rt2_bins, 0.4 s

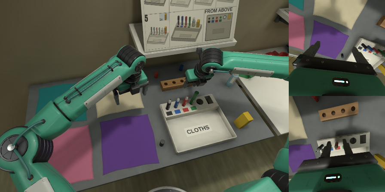R 569 -283 972, 23 -3 -97, -18 -98 -1, 39. L 591 10 1008, 0 0 -100, 0 -100 0, 110. Base. Camera 220 166 1601, 49 -29 -82, -43 -90 6

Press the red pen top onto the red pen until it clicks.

0 166 153 122 119 77 130 164 128 128 128 128 128 128 0 128 128 128
